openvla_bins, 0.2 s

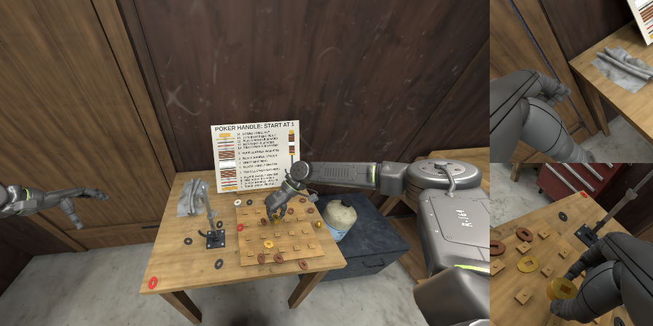R 110 205 603, 2 86 51, -96 17 -25, 15, tips 13 16 105, 14 50 105, 5 37 54, -8 34 49, -18 34 45. L -458 143 492, 34 75 57, -5 62 -78, 81, tips 13 10 103, 18 -89 104, 3 -90 105, -11 -90 102, -24 -88 86. Base. Camera 620, 0 -78 -62

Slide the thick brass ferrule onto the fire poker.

121 114 116 129 150 146 0 128 130 127 129 126 127 128 128 128 128 128 128 128 129 126 128 128 128 128 128 128 255 128 128 128 128 128 128 128 128 128 128 128 128 128 128 128 128 128 128
